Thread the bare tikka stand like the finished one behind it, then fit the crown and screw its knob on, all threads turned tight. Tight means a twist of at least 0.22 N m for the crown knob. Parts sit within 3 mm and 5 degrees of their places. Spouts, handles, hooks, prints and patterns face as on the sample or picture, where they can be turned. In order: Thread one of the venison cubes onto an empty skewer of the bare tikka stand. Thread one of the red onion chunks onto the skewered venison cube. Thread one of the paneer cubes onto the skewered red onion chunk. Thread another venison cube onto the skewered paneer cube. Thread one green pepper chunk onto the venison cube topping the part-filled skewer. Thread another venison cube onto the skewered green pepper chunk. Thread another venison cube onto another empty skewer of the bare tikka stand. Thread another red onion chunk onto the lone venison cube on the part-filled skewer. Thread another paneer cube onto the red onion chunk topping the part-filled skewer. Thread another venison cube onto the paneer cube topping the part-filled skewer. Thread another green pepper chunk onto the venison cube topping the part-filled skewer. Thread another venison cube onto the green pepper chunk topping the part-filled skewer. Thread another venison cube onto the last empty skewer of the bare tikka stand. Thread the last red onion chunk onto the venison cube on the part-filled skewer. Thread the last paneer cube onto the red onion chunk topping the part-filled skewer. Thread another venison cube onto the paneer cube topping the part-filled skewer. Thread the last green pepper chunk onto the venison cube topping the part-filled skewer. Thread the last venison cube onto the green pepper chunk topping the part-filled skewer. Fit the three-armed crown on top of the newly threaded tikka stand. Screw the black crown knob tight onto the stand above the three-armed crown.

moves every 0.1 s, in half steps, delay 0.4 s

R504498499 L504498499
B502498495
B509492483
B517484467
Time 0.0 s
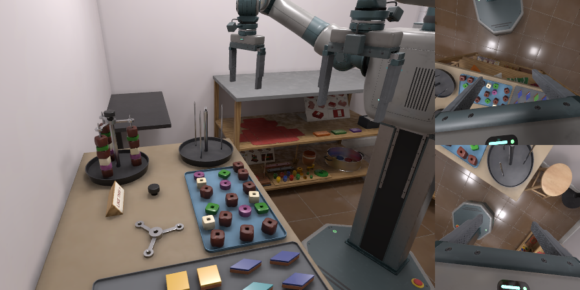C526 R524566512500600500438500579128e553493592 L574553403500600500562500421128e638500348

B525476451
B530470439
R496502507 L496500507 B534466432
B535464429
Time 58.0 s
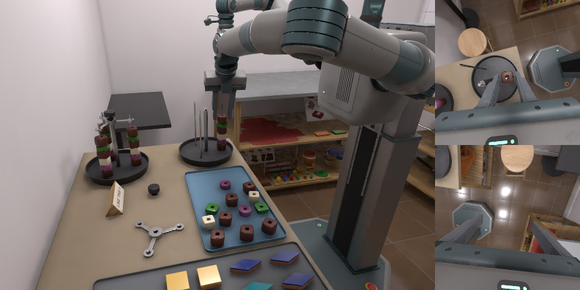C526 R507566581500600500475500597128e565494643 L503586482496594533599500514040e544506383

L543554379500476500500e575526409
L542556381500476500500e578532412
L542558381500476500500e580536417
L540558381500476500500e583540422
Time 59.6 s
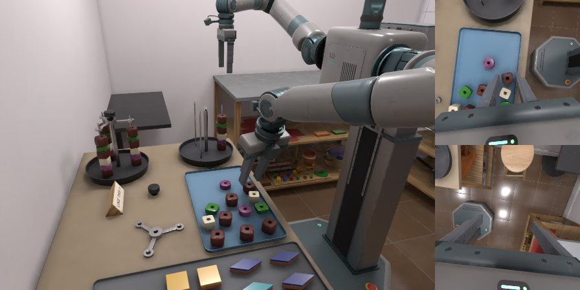C526 R507566580500600500475500597128e565494643 L522612420484594529588500548040e587524340

L502504501500496500500
L502510501500494500500
L502512501
L503514499
L503512499
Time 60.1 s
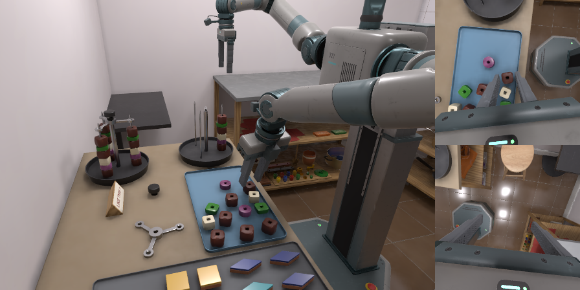C526 R507566580500600500475500597128e565494643 L522613420484594529587500549040e587524340

L503514499
L502512501
L502512501
L502512501
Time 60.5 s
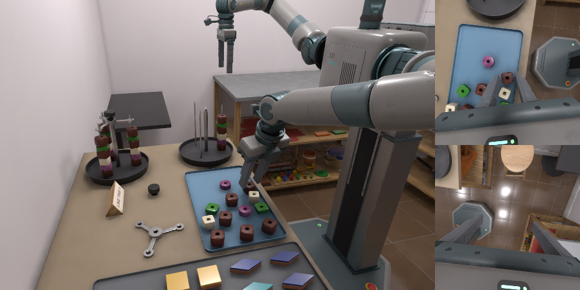C526 R507566580500600500475500597128e565494643 L522615420483594528586500551040e586525340

L503510499e495498503
Le495496503
hold
hold
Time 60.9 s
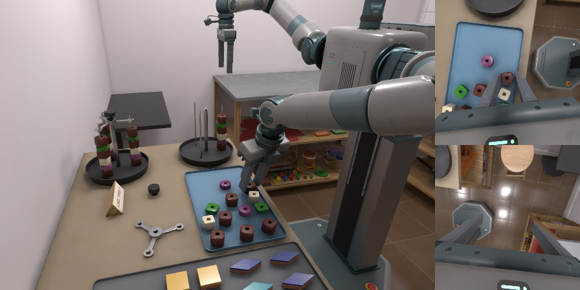C526 R507566580500600500475500597128e565494643 L522617420483594528586500551040e586526340

L502500501500500500486
hold
hold
hold
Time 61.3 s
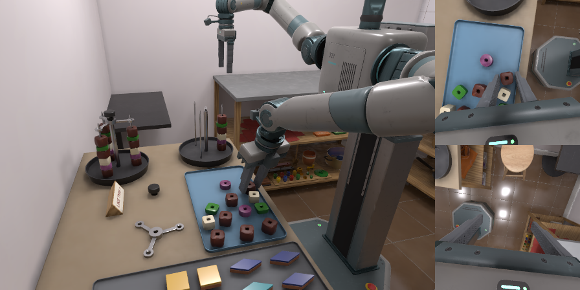C526 R507566580500600500475500597128e565494643 L522618420483594528586500551040e586526340

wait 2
L503476499
L499450504
L482420521
L466406545
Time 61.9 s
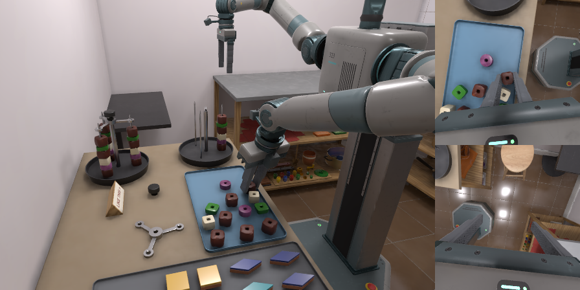C526 R507566580500600500475500597128e565494643 L522618420483594528586500551029e585526340

L449400565e435438548
L441400575
L437398576
L437396574500500500500
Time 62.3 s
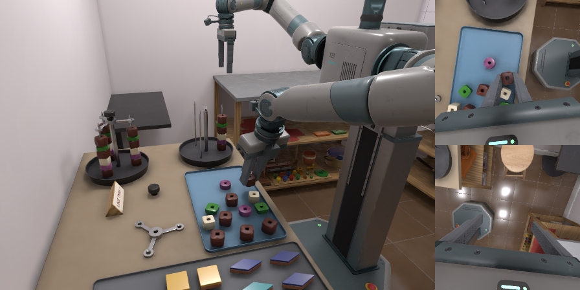C526 R507566580500600500475500597128e565494643 L520608423483594528586500551029e584521342

L438394572
L436396571e439442570
L432406578e434446577
L427416585
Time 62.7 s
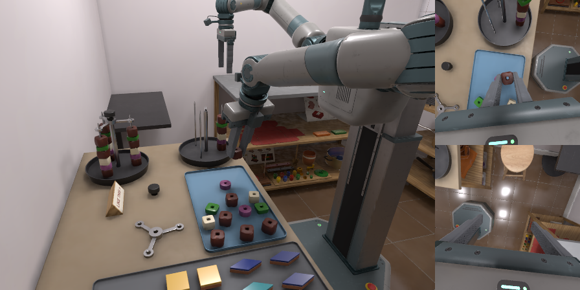C526 R507566581500600500475500597128e565494643 L509592435484595528586500551029e573511351

L425434593
L423448597
L432468589
L445482575
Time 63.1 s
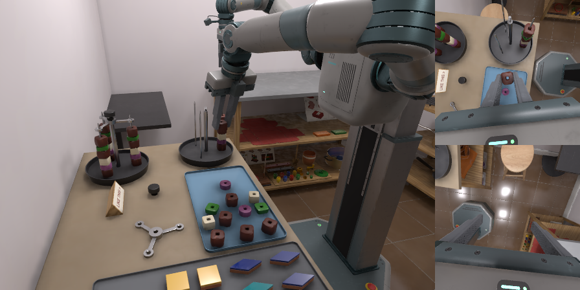C526 R507566581500600500475500597128e565494643 L498576448484595528586500551029e562501363

L466492545
hold
hold
L503498499
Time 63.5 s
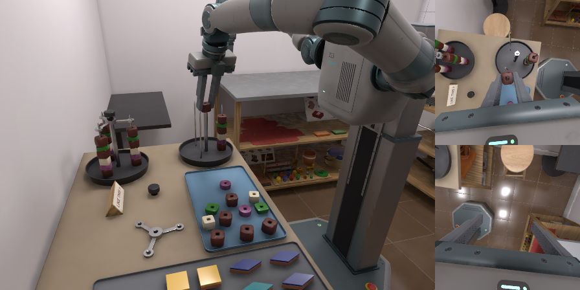C526 R507566581500600500475500597128e565494643 L486570463484595528586500551029e551499378

hold
hold
L503502499
L503508499
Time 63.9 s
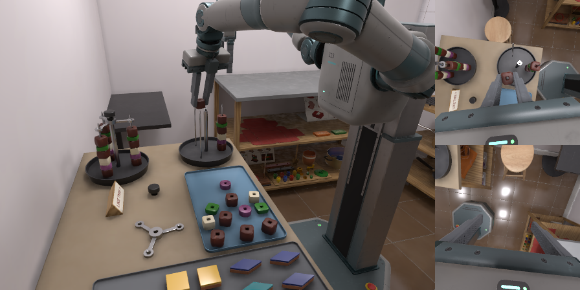C526 R507566580500600500475500597128e565494643 L484570466483595528586500551029e549499381

L503518497e497504503
L503530497e493512502
L504552499e489524501
L504576499e484538499
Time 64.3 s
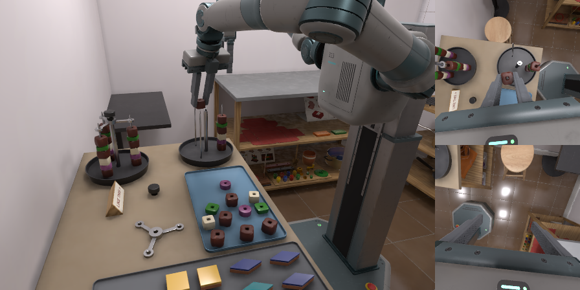C526 R507566581500600500475500597128e565494643 L484570466484595528586500551029e549499381

L503604499e479552499
L503628499
L503642499
L503644499
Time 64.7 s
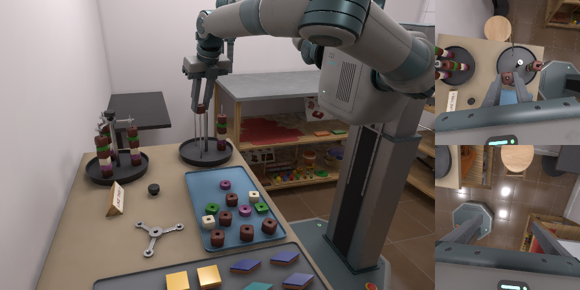C526 R507566581500600500475500597128e565494643 L484576466483594528586500551029e548501380

L503646499
L503640499e473576512
L503614499e480560510
L503582499
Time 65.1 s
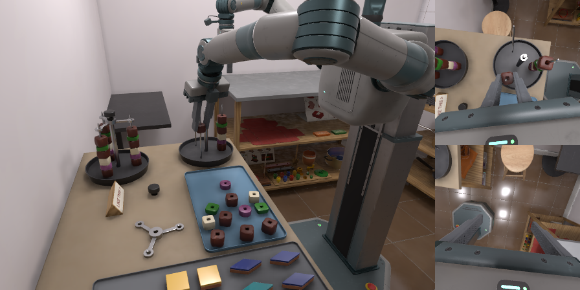C526 R507566581500600500475500597128e565494643 L484596466483594528586500551029e545511380

L503548499
hold
hold
hold
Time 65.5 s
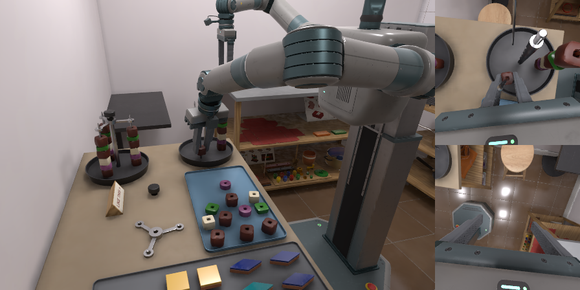C526 R507566581500600500475500597128e565494643 L484614466483594528586500551029e541521381

hold
L503504499
L503500499500500500511
L503498499
hold
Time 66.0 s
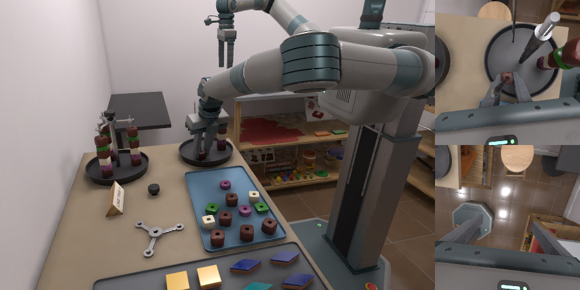C526 R507566581500600500475500597128e565494643 L484616466483594528586500551029e541522381

hold
L503492497
L507476492
L512454483
L523432461500498500500
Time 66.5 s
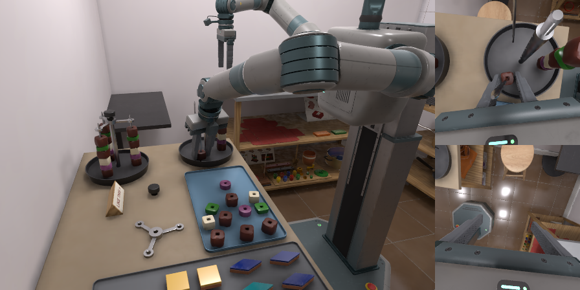C526 R507566581500600500475500597128e565494643 L484616466483594528586500551040e541522381

L537422439500496500503
L552432414501492498500e567456427
L558448397500490500500
L562474386501488498500
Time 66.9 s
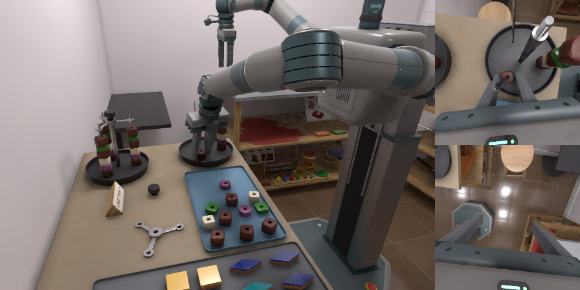C526 R507566581500600500475500597128e565494643 L485612464483594528586500551040e544519378

L561498381501488498500
L560522383501488498500
L558540391498488499500e579526427
L548550413e560528446
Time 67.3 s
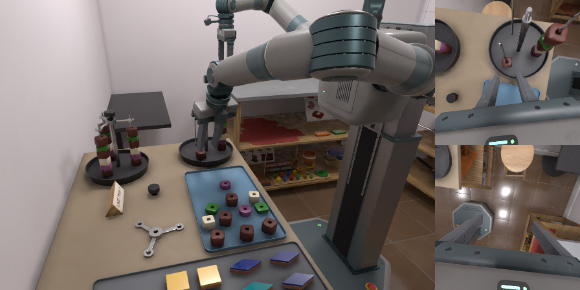C526 R507566581500600500475500597128e565494643 L492601451482594528584500555043e556512365

L536550436498494499500e542526463
L523536463e522520480
hold
hold
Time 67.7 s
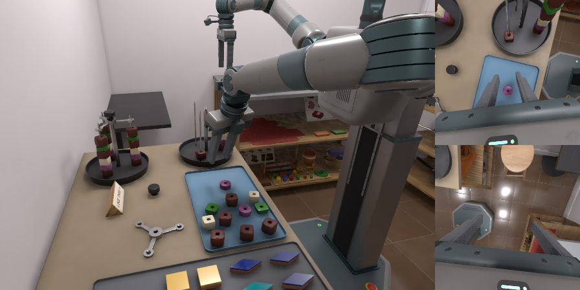C526 R507566580500600500475500597128e565494643 L502605432480594526580500560043e570516352

hold
hold
L501516498
L501534498
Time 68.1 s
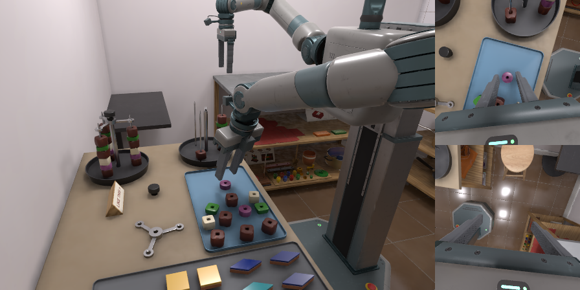C526 R507566580500600500475500597128e565494643 L505611426480595526579500562043e573518349

L501548498
L502550501
L502534501
L504518501
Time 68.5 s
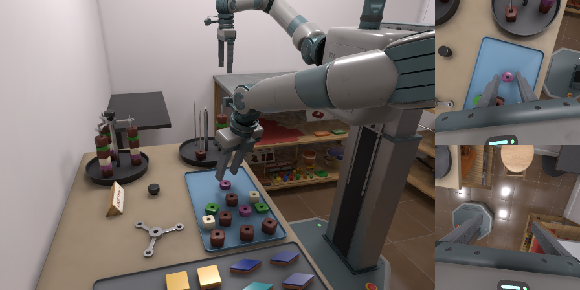C526 R507566581500600500475500597128e565494643 L505613425480595525579500562043e572519349

hold
L503500499500500500483
hold
hold
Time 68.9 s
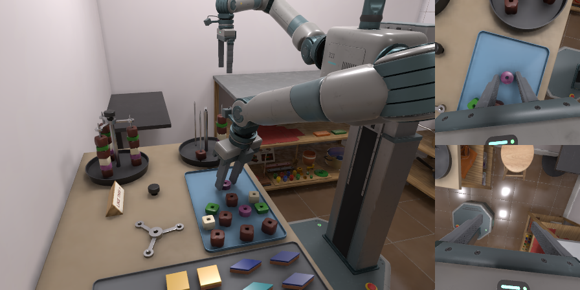C526 R507566580500600500475500597128e565494643 L505620426480595525579500562043e571523349

L502500501
hold
hold
L503474499
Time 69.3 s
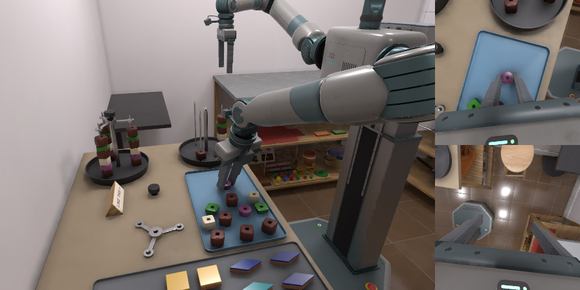C526 R507566580500600500475500597128e565494643 L505620426480595525579500562030e571523349

L501448503e506470502
L490414522e496450513
L480394546e480440527
L470384564e465438543
L466380571e463434549
L466380571e463434553
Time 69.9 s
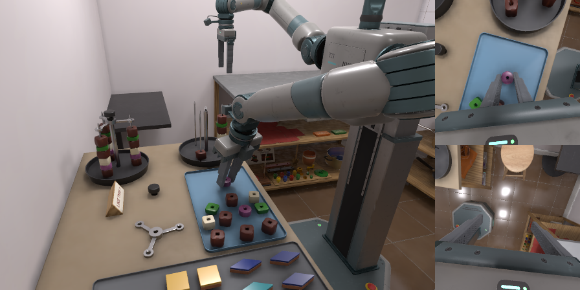C526 R507566580500600500475500597128e565494643 L504613426480595526579500562030e571520350

L466378569e468434552
L463380572e463438559
L459388579e458442568
L452408592e445452581
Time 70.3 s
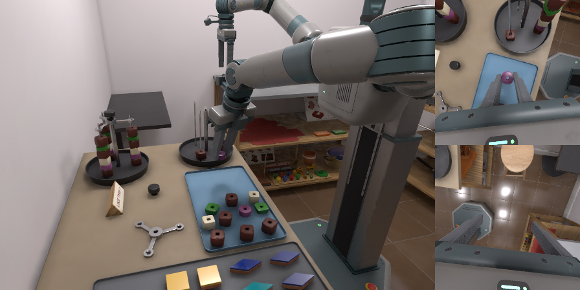C526 R507566581500600500475500597128e565494643 L499594437480595525579500562030e566509357

L447430602e438462591
L450458599
L459478583
L476492553501500503500
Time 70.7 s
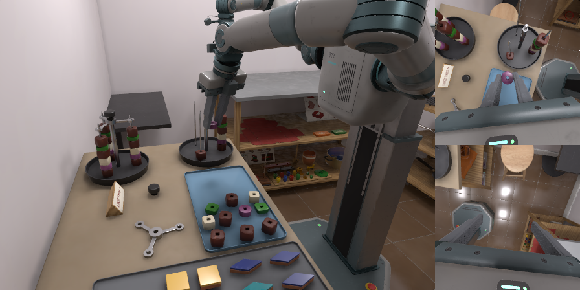C526 R507566580500600500475500597128e565494643 L492576450481595525579500562030e559499368

hold
hold
L503498499
hold
